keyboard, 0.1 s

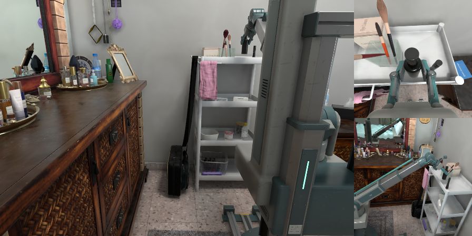R 465 -74 1577, 1 62 79, 100 0 -1, 38. Base. Camera 675, 0 28 96, 100 -1 0

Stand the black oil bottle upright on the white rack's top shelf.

> f14 w6 x9
